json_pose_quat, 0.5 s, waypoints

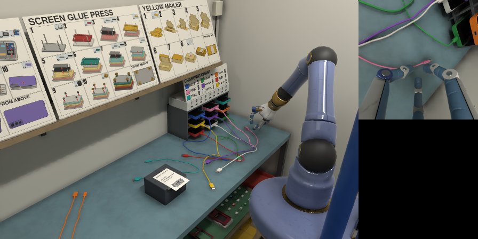R 461 -394 52, 52 -1 -86, 40 -88 25, 25, tips 0 -21 147, 18 10 147, -18 10 147. Base. Camera -132 875 759, 59 -67 -45, -75 -66 0
{"arm": {"position": [0.461, -0.394, 0.052], "rotation": [0.069, 0.935, 0.232, 0.260], "gripper": 0.025, "thumb": [0.000, -0.021, 0.147], "index": [0.018, 0.010, 0.147], "middle": [-0.018, 0.010, 0.147]}, "base": [0.000, 0.000, 0.000]}

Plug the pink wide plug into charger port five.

{"arm": {"position": [0.502, -0.408, 0.051], "rotation": [0.014, 0.993, 0.106, 0.038], "index": [0.017, 0.010, 0.147]}}
